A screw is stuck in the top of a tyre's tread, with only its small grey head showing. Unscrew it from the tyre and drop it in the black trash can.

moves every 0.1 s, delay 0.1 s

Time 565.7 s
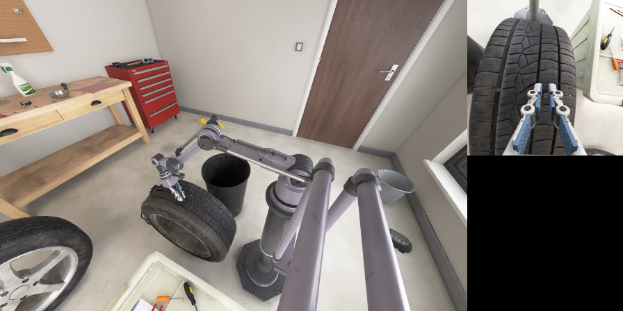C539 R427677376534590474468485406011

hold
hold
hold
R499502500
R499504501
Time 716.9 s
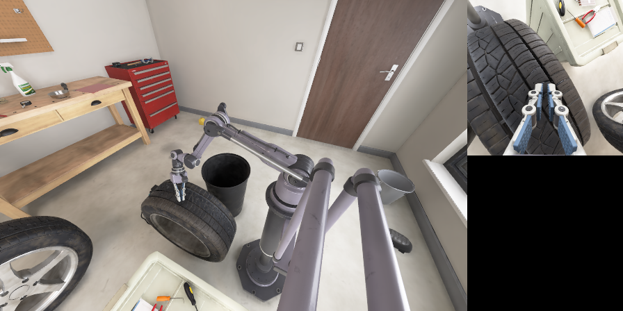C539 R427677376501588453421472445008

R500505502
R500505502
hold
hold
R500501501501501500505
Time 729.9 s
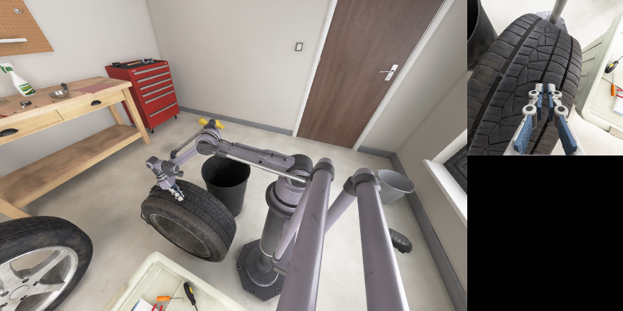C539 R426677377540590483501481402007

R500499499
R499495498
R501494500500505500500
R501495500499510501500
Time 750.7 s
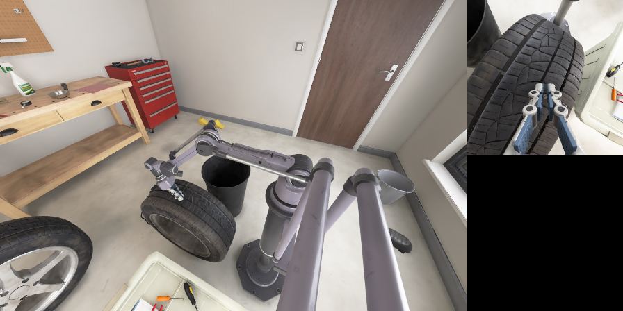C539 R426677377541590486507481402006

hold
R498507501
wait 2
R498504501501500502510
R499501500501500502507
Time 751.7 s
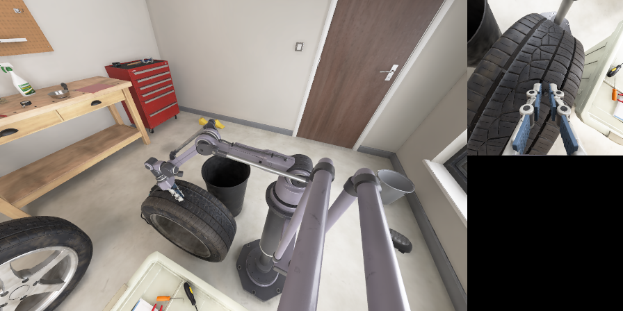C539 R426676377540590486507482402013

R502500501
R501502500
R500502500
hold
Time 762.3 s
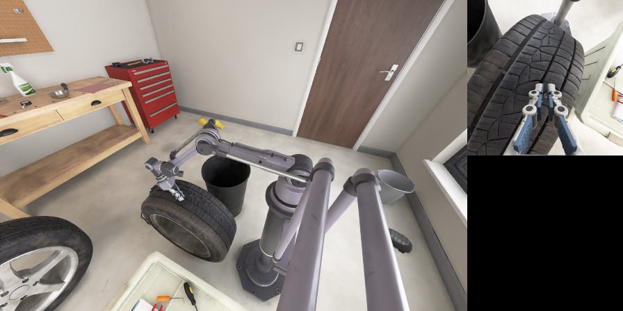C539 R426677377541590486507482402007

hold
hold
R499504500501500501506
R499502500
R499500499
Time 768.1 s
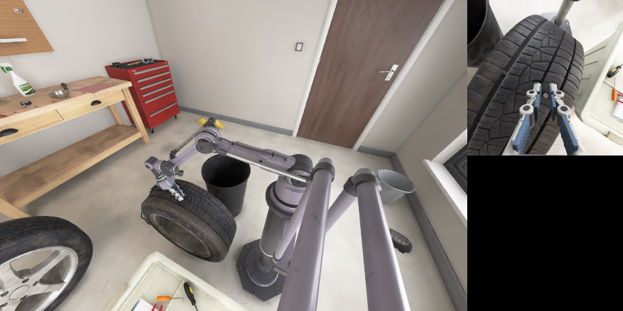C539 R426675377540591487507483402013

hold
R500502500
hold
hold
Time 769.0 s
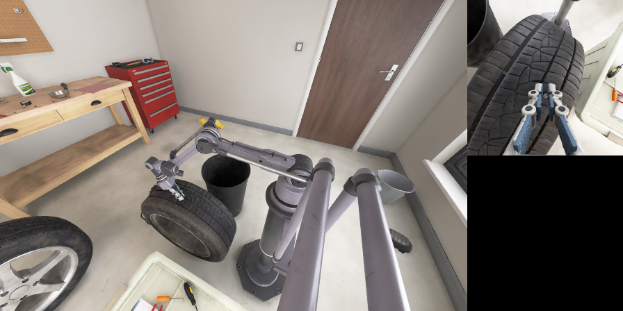C539 R426676377540591487507483402008

R500500501500501500500
R500500502499503500500
hold
R500500500500501500500
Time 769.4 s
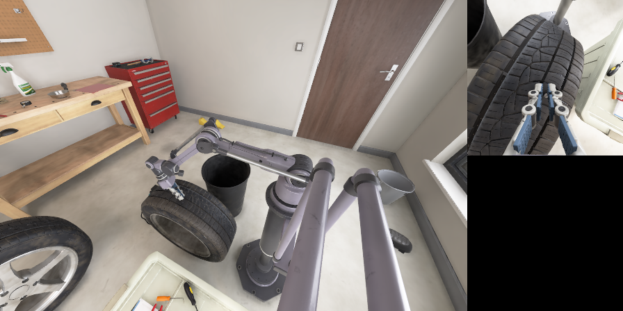C539 R426676378540591485505482402008

R500500498
hold
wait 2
R500500501
R500500502
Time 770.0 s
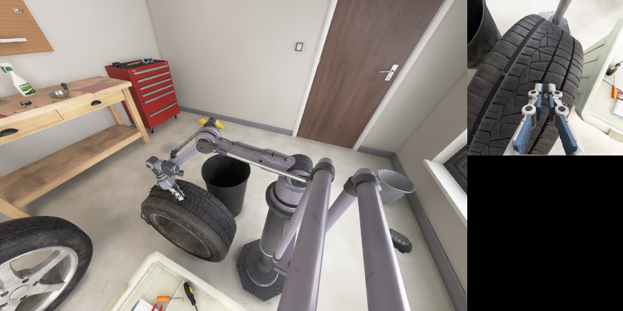C539 R426676377540591485505482402008

hold
R499500499
hold
hold
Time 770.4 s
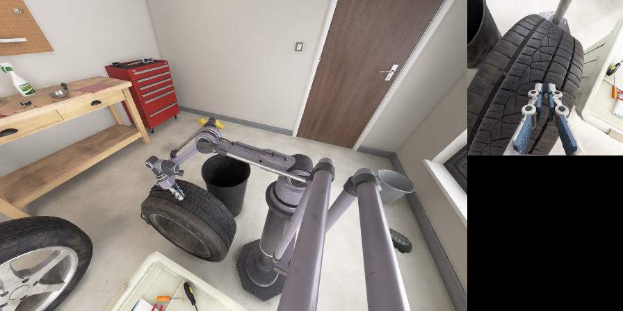C539 R426676377540591485504482402008

hold
R501500501
R501500502
R501500501
R500501499
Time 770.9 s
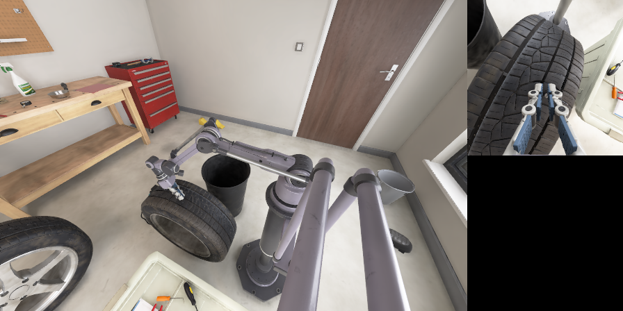C539 R426676378540591485504482402008

hold
hold
hold
R500499500
R500499501
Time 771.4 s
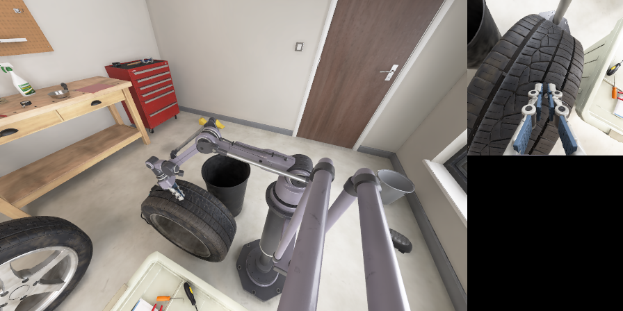C539 R426676377540591485504482402008

R500500500
R500500499
hold
hold
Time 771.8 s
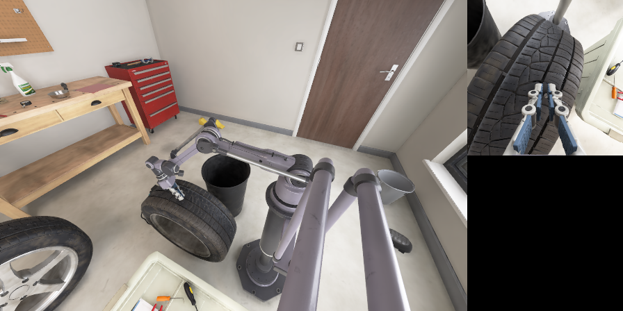C539 R426676377540591485504482402008

hold
R500501500
R500502500
R499502500
hold
R499503501
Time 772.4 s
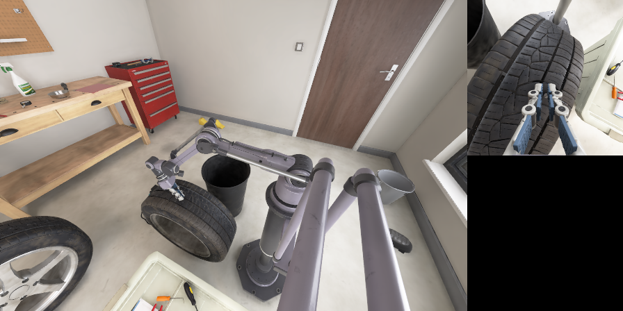C539 R426676377540591485504482402008

R499504501
R499505502
R499505502
hold
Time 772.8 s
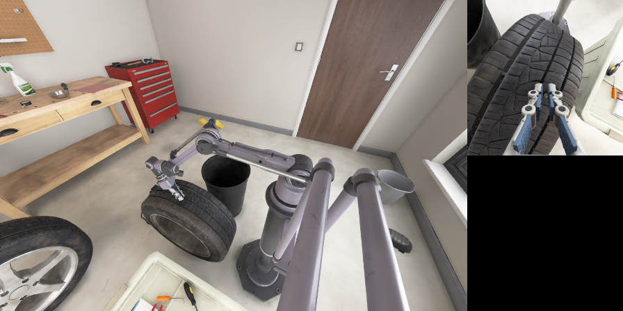C539 R426676377540590485505481402009

R499505501
hold
hold
hold
R500505500
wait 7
R500505499
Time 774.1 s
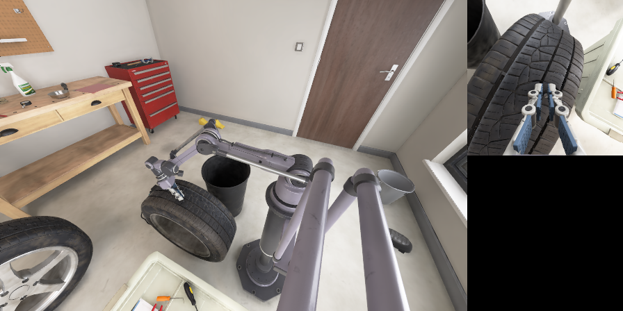C539 R426676377540590485505481402008

R501504499
hold
hold
R500504499
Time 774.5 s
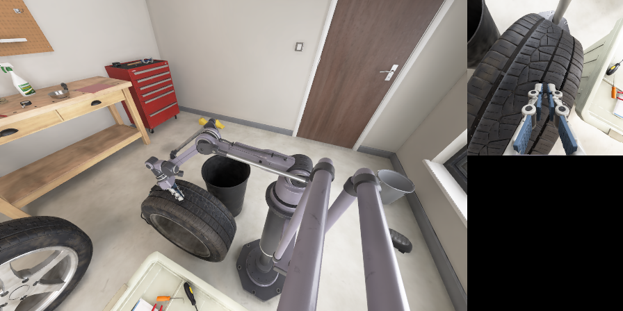C539 R426676377540590485505481402008

hold
hold
hold
hold
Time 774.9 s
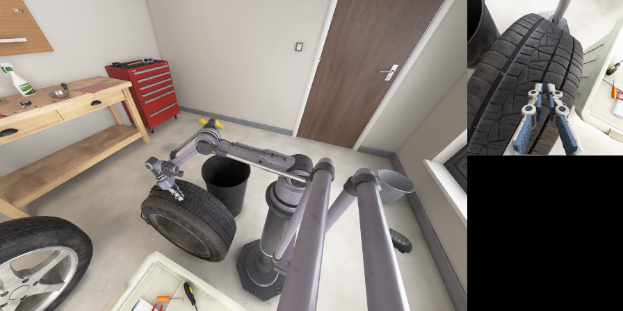C539 R426677377540590485504482402008

R500503499
hold
hold
R499505499
R498506500500500500495
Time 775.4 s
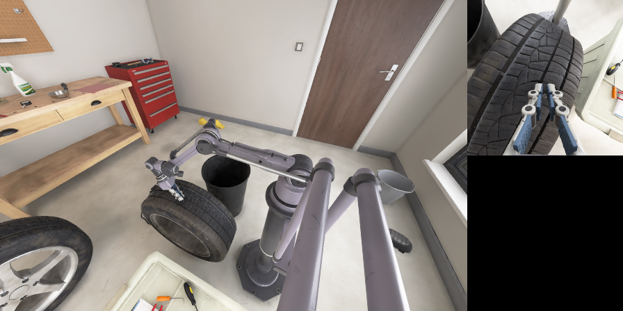C539 R426677377540590485504482402008

R498508501500500501495
R498510502500500501495
R499510501501500501500
hold
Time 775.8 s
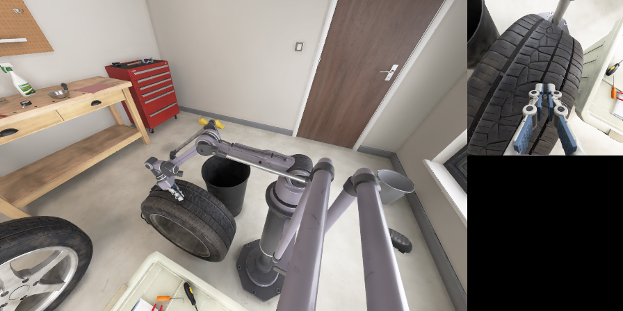C539 R426677377541590484504481402006

hold
hold
hold
hold
hold
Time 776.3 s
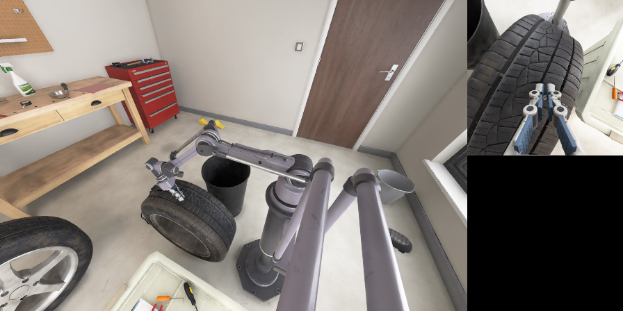C539 R426678377541590485504481402005

R497504501501500502507
R498500498
R499496498
R500493500
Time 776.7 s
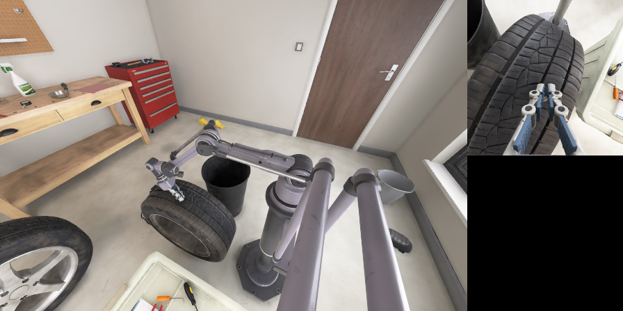C539 R426678377541590485504482402012

R501494501
R502497501
R501500501
hold
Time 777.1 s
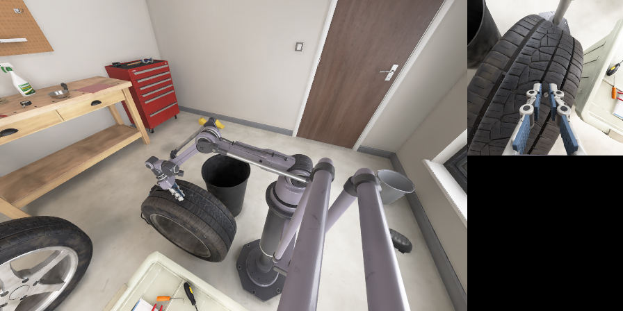C539 R427676377540591485505482402013

R500502500
R500501500
hold
hold
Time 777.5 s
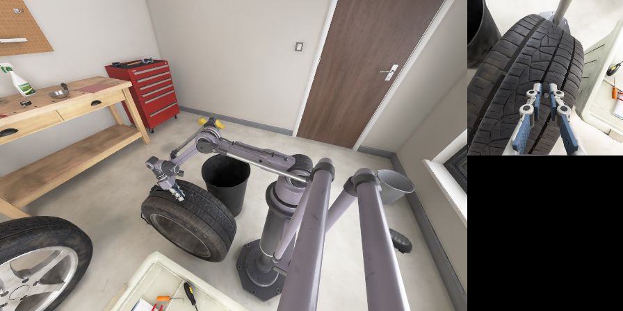C539 R427676377540591485505482402013

R500500500500500500496
hold
hold
hold
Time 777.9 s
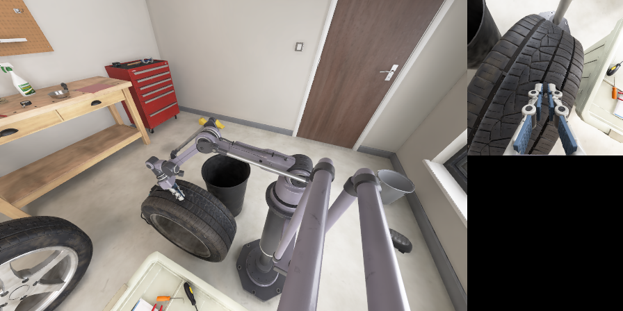C539 R427676377540591485505482402008

hold
R501499501500501500500
R501499500500502500500
hold
R499500499
hold
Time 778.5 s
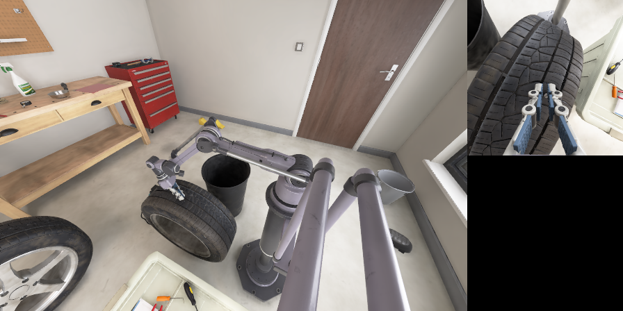C539 R427676377539591485503482402008

R500500499
hold
hold
R500500501
R501500502
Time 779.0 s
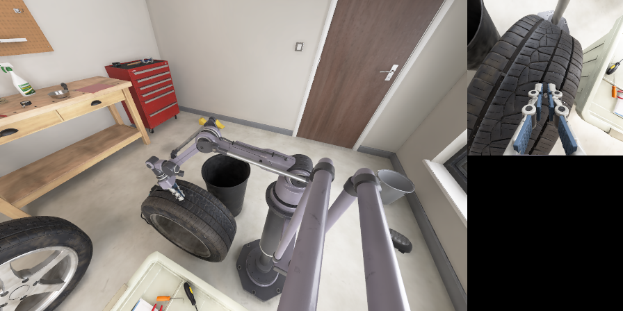C539 R427676377539591485503482402008

R501500501
R500500499
R499500498
hold
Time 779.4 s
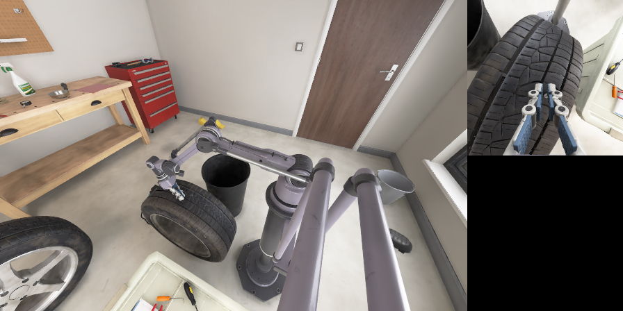C539 R427676377539591485503482402008

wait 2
R500501500
R500502500
R500502500
R500502501
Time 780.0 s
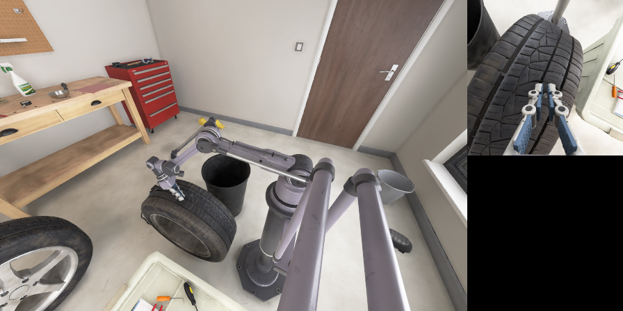C539 R427676377539591485503482402008

R499502501
R499503501
R498504502
R498505502
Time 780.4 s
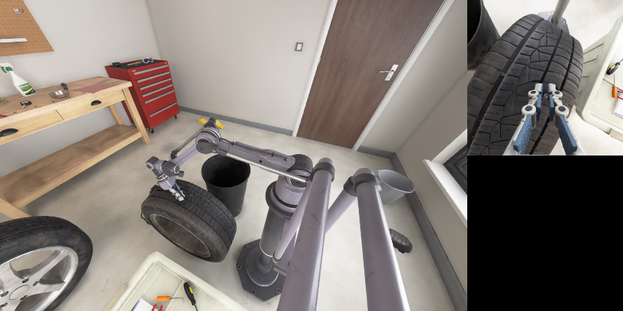C539 R427676377540590484503482402008

hold
hold
R500505501
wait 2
R499505501
R499506501501500501491
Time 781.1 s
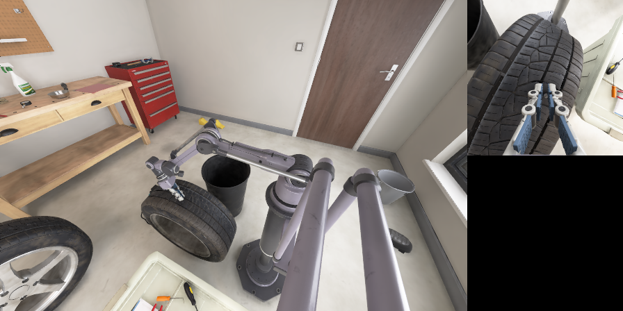C539 R426677377540590484503481402009

R499508501
R499510501
hold
hold
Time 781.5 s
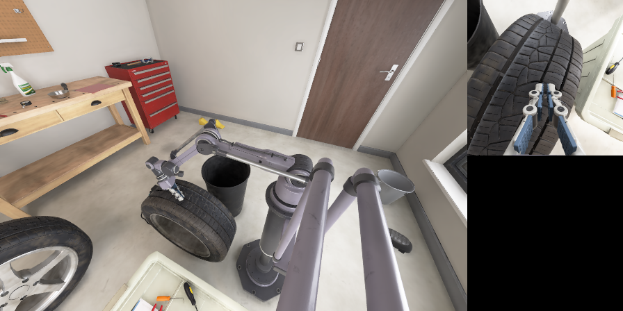C539 R426677377540590484503481402006

R499510501501500501500
hold
hold
R499510502502492501500
R498511502503484501500
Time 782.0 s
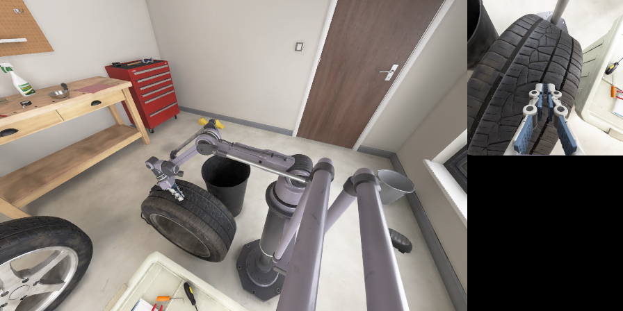C539 R426677377540590483503481402006

R498511502504482501500
R498511502504481501500
R498511502503481500500
R498510501503482501500
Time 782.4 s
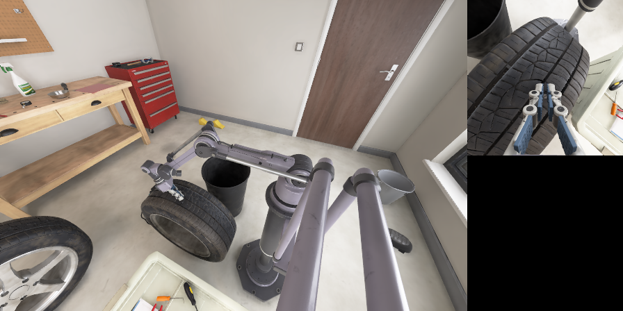C539 R426677377544590497527483405006

R498510501502488501500
hold
R499511501501499502500
hold
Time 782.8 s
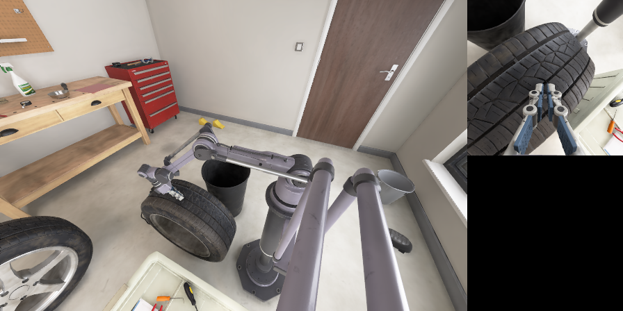C539 R425677377545589505542484411006

hold
hold
hold
R498503499500500502510
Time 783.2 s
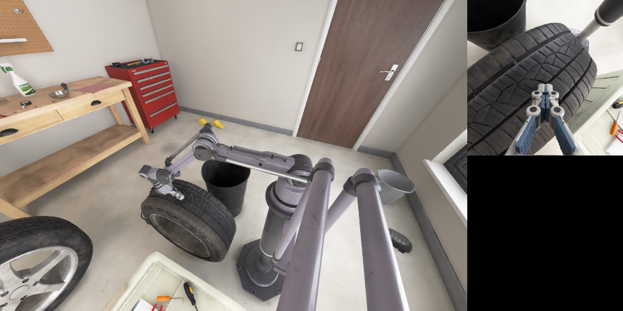C539 R426678378544589507542486410000

R498501499499500502507
R499496499
R498492499
R500492499499507501500
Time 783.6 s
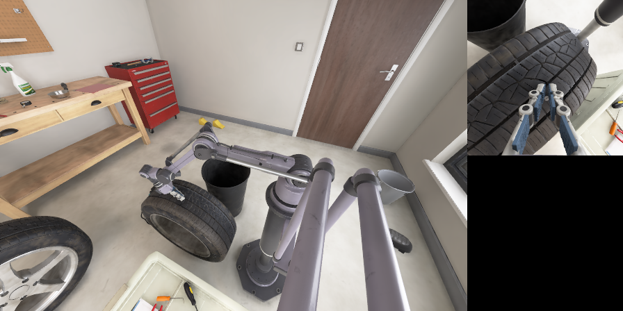C539 R426677378544590506542485411012

R501495499499515501500
R501498500498518501500
R501499500498519501500
R501501499498519501500
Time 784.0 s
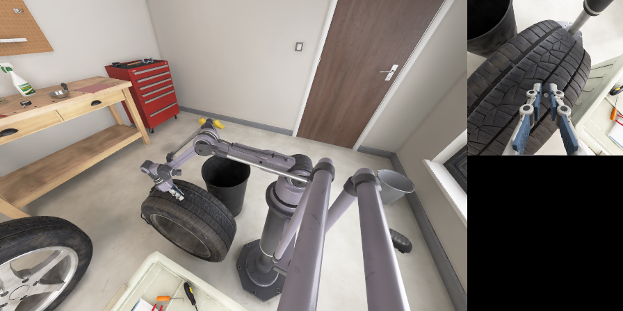C539 R426675377543590497526484405013

R501502499498517501500
R501502499498510501500
R500502500
R500502500
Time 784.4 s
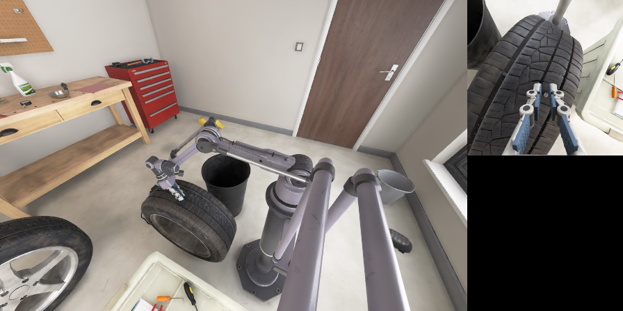C539 R427676377539591485503482402013

R500501500
hold
hold
R500500500500500500496
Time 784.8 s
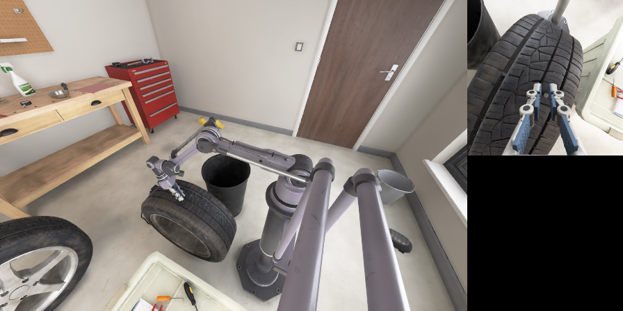C539 R427676377539591484503482402013

hold
hold
hold
R500500500501497500500
R499500501501491499500
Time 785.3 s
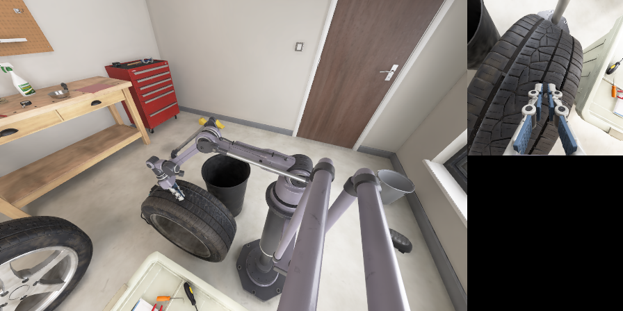C539 R427676377539591484503482402008

R499500501501486499500
R499500501501485499500
R499499500502485499500
R499499501502485499500
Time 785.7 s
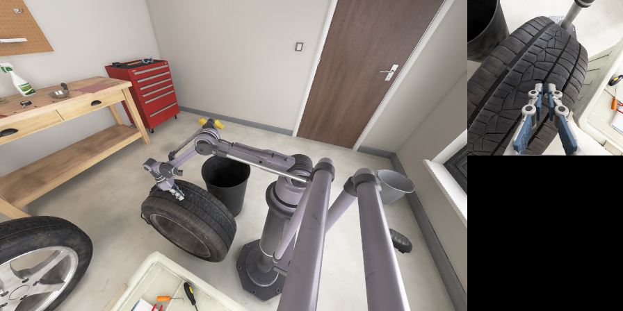C539 R426676377542590493520483404008

R499500500501489500500
R500501499500495500500
R500501499
hold
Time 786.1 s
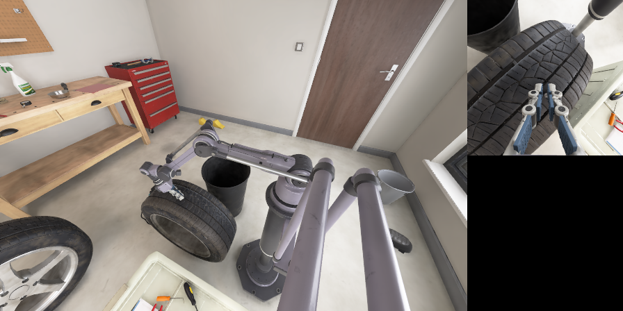C539 R426676377543590501535484408008

hold
hold
R500499501
R500500500
R500500499
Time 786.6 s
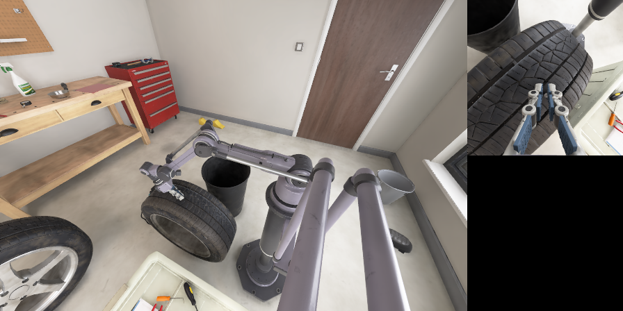C539 R426676377543590501535484408008

hold
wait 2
R501500501
hold
hold
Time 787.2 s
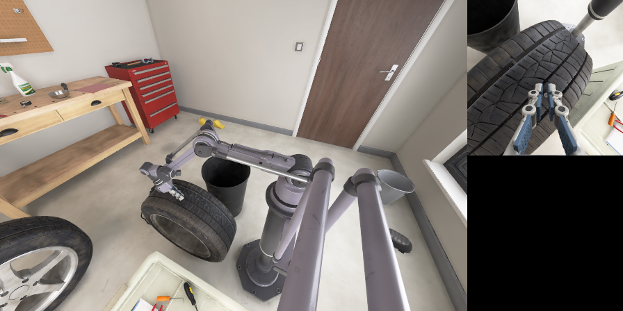C539 R426676377543590501535484408008

R500501499
hold
hold
hold
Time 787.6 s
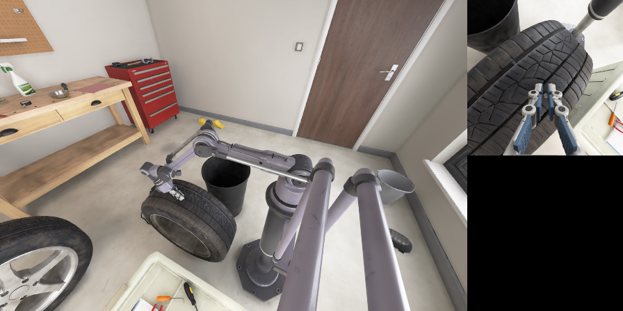C539 R426676377543590501535484408008

R500499501
hold
hold
R500501499
hold
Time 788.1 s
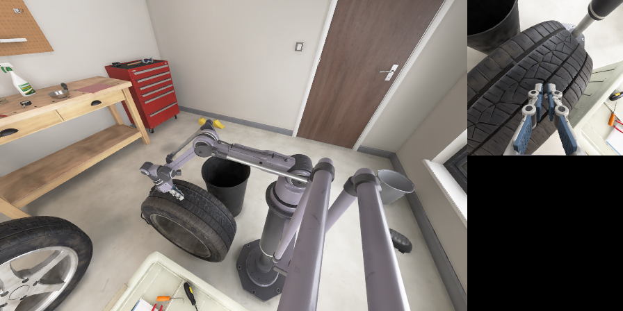C539 R426676377543590501535484408008

hold
hold
R499499501
R499499502
R500500501
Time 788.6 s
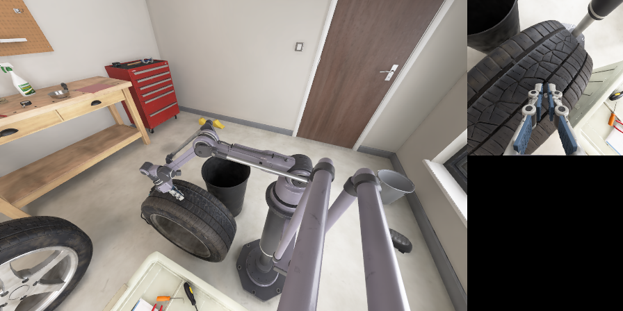C539 R426676377543590501535484408008

R500501499
hold
R500500499
hold
hold
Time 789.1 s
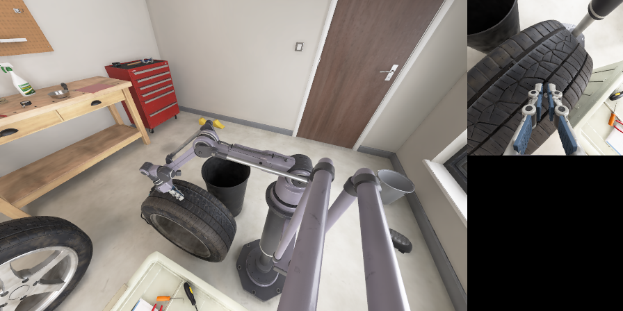C539 R426676377543590501535484408008

R500499500500500500505
R499498500
R499498500
R501498500
R501500500
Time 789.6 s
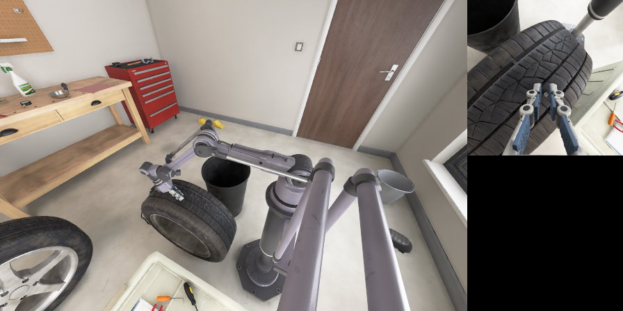C539 R426676377543590501535484408013

R500502500
hold
hold
hold
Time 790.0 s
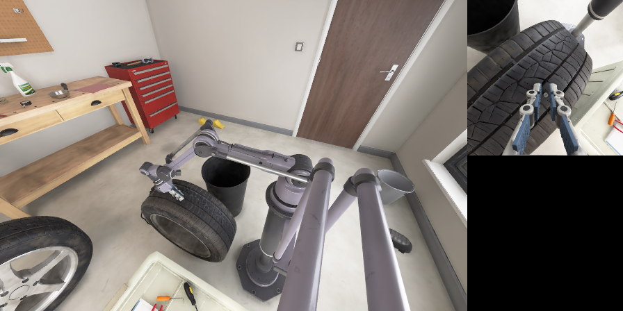C539 R426676377543590501535484408013

R500500501500499500496
R499500502
R500501501
R501501499
hold
